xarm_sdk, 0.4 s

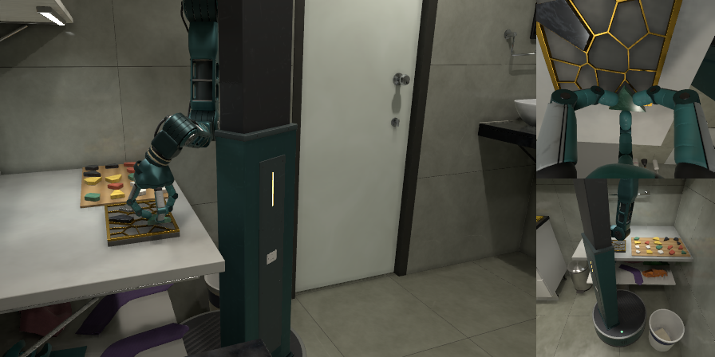R -30 293 46, 1 0 -100, -82 -57 0, 24, tips 0 -20 136, 17 10 136, -18 10 137. Base. Camera -887 925 470, 59 -75 -29, -78 -62 1
arm.set_servo_cartesian([-29.9, 292.9, 46.0, -179.9, -0.4, -55.0])
arm.set_gripper_position(139)
arm.move_thumb(0.0, -20.1, 135.9)
arm.move_index(17.3, 10.0, 136.4)
arm.move_middle(-18.2, 10.5, 136.7)
base.move(0.0, 0.0, 0.0)

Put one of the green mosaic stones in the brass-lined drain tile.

arm.set_servo_cartesian([-32.7, 294.6, 40.9, -179.8, 0.1, -54.5])
arm.set_gripper_position(54)
arm.move_thumb(0.0, -16.2, 133.8)
arm.move_index(11.2, 6.0, 132.4)
arm.move_middle(-9.7, 6.0, 131.2)
base.move(0.1, 0.0, 0.0)
